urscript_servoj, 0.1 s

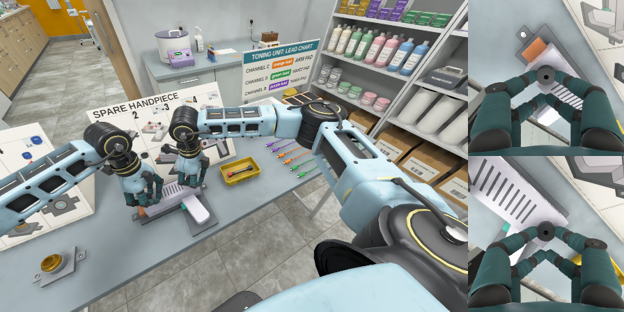R joints 85 35 -88 99 -95 86 -67, 479 -96 76, 4 5 -100, 67 -74 0, 18, tips 19 -17 131, 19 17 131, -19 5 127, -19 -7 127. L joints 81 22 -82 88 -95 92 23, 480 39 78, -5 -6 -100, 74 -67 0, 18, tips 18 17 130, 19 -17 131, -19 -6 128, -19 6 128. Torso joints 693. Base. Camera 124 -41 535, 61 -34 -72, -49 -87 0
servoj([1.4866, 0.6032, -1.5422, 1.7348, -1.6656, 1.5006, -1.1765]) # right
rq_move(213) # right
set_thumb([0.019, -0.017, 0.131]) # right
set_index([0.019, 0.017, 0.131]) # right
set_middle([-0.019, 0.005, 0.127]) # right
set_ring([-0.019, -0.007, 0.127]) # right
servoj([1.4111, 0.3899, -1.4357, 1.5291, -1.6557, 1.6057, 0.3945]) # left
rq_move(213) # left
set_thumb([0.018, 0.017, 0.130]) # left
set_index([0.019, -0.017, 0.131]) # left
set_middle([-0.019, -0.006, 0.128]) # left
set_ring([-0.019, 0.006, 0.128]) # left
set_torso([0.693])
set_base([0.000, 0.000, 0.0000])

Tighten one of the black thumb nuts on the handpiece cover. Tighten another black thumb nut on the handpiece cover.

servoj([1.4858, 0.5343, -1.5326, 1.6844, -1.6516, 1.5625, -0.5135]) # right
rq_move(247) # right
set_thumb([0.019, -0.005, 0.126]) # right
set_index([0.019, -0.002, 0.123]) # right
set_middle([-0.019, -0.002, 0.123]) # right
set_ring([-0.019, 0.001, 0.124]) # right
servoj([1.4367, 0.4104, -1.4709, 1.5817, -1.6707, 1.6206, -0.2156]) # left
rq_move(247) # left
set_thumb([0.018, 0.005, 0.126]) # left
set_index([0.019, 0.003, 0.122]) # left
set_middle([-0.019, 0.003, 0.124]) # left
set_ring([-0.019, -0.003, 0.124]) # left
set_base([0.000, 0.000, -0.0002])
